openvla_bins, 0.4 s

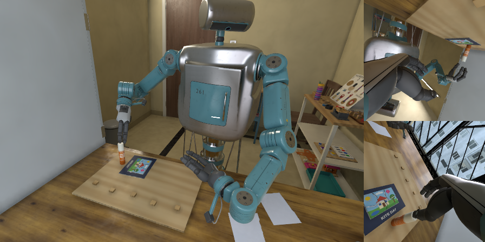R -248 70 798, -15 96 22, 16 24 -96, 49, tips 15 14 125, 24 77 126, 7 79 126. L 16 124 629, -82 -55 16, -22 5 -97, 54, tips 15 -12 124, 24 -81 125, 7 -82 125. Base. Camera 1299, 3 -92 -39

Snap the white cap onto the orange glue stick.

159 130 104 64 109 163 146 128 128 128 128 128 128 128 128 128 128 128 128 128 128 128 145 128 128 128 128 128 128 128 128 128 128 128 128
